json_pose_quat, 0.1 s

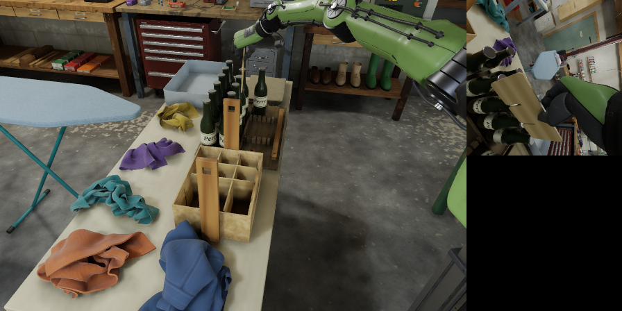R 318 -877 344, -6 -55 -83, 99 -12 1, 0, tips 15 39 124, 23 54 125, 7 53 125, -10 43 56. Base. Camera 516 248 773, -11 -78 -61, -99 14 1
{"arm": {"position": [0.318, -0.877, 0.344], "rotation": [0.196, 0.716, 0.635, -0.213], "gripper": 0.000, "thumb": [0.015, 0.039, 0.124], "index": [0.023, 0.054, 0.125], "middle": [0.007, 0.053, 0.125], "ring": [-0.010, 0.043, 0.056]}, "base": [0.000, 0.000, 0.000]}

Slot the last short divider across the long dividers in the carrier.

{"arm": {"position": [0.359, -0.856, 0.364], "rotation": [0.216, 0.676, 0.678, -0.190], "thumb": [0.016, 0.052, 0.120], "index": [0.022, 0.048, 0.123], "middle": [0.005, 0.047, 0.122], "ring": [-0.010, 0.042, 0.056]}}
